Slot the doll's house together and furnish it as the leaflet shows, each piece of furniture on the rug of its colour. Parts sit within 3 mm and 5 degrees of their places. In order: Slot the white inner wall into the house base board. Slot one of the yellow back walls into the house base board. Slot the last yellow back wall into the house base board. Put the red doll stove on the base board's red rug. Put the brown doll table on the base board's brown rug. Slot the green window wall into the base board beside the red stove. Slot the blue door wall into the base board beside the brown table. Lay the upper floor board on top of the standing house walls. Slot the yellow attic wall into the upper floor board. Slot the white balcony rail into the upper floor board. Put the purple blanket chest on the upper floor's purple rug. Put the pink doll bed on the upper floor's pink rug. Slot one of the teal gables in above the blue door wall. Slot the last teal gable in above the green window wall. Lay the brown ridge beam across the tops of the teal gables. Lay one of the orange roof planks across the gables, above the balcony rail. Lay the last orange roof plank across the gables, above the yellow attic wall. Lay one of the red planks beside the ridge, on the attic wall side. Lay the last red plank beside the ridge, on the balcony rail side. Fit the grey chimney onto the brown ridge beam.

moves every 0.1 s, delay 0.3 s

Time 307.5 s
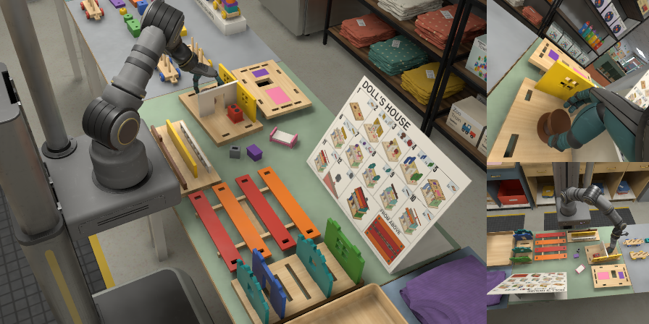C545 R473759596500600500600500501053t513506605i520572606m505572606e454663532

R535477437499495500500t500509500i500492500m500491500
R539488429499494500500t500512500i500489500m500488500
R540494426500494500500t500511500i500488500m500487500
R541496425500494500500t500511500i500489500
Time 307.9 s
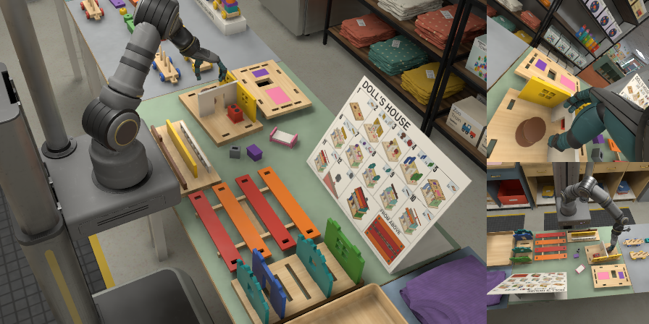C545 R477743591500600500600500503052t513507605i520571606m505572606e453652522

R542497425500494500500t500505500i500494500m500494500
R541497425499494500500t500504500i500496500
R541497425499494500500t500501499i500498499m500498499
R541497425499494500500t500505499i499496499m500496499
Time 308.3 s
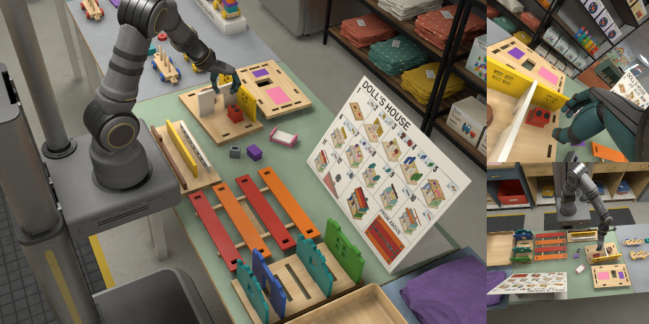C545 R491740565500600500599500511024t513520605i520557606m505557606e446640502

R541497425500494500500t500501500i500499500m500499500
R540497427500494500500t500504500i500498500m500498500
R536497435500495500500t500500501i500501500m500501500
R531497444500496500500i500501500
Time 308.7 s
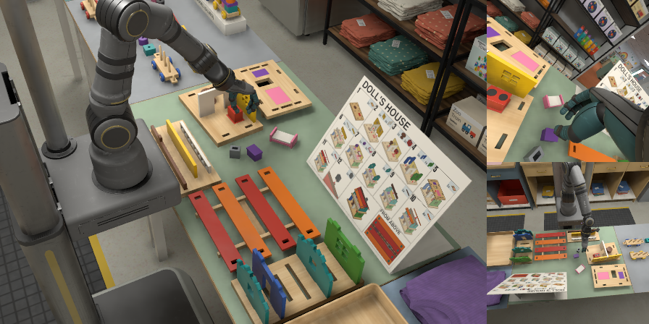C545 R503739544500600500599500517018t513523604i520554605m505554605e441637495

R528498451500496500500t500499500e509501485
R526498455499497500500e512502479
R525498457499497500500e514503471
R524497458499497499500e513505465
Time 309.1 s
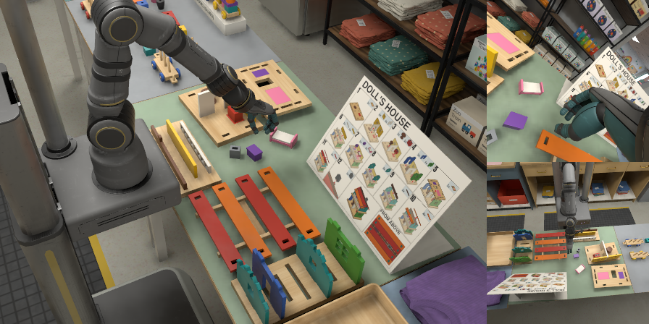C545 R516739520500600500597500523016t513525605i520553605m505554605e440636489

R524497458500496499500e513507459
R528496449500496499500e513513447
R534496439500495500500e513522434
R539496430500494500500e512531425
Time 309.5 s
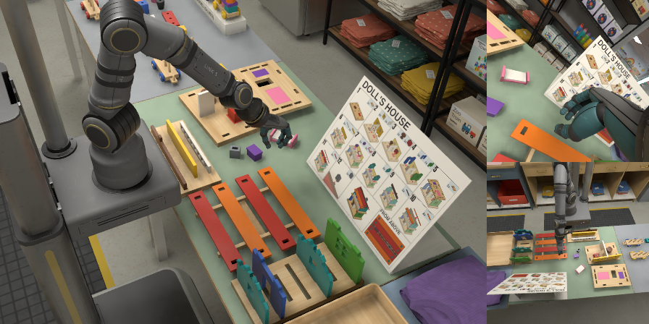C545 R523738508499600499597501526016t513525604i520554605m505554605e444637482

R541496425500494500500
R541496424500494499500
R541497424500494499500
R541497425500494499500
